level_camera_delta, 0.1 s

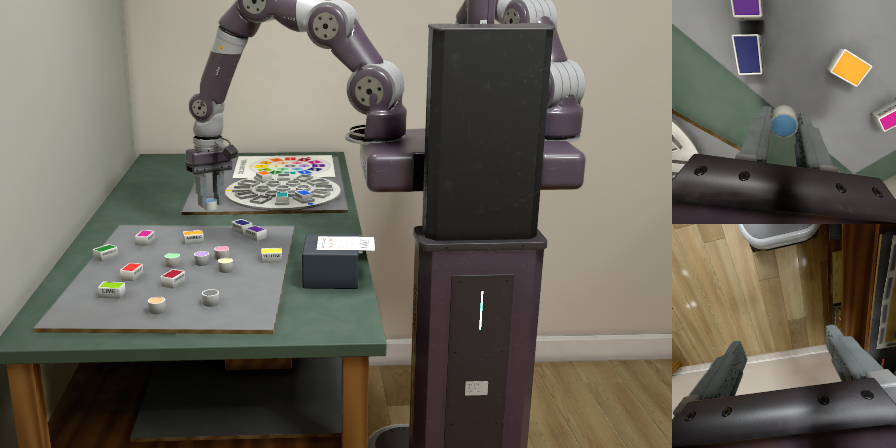R 295 560 2069, 0 100 0, -100 0 -4, 94. L -295 559 1820, -1 100 -1, -85 -2 -53, 30. Base. Camera 637, 0 32 95, 100 0 0

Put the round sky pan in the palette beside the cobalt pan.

R500500500 L533501544501500499495 B500500500
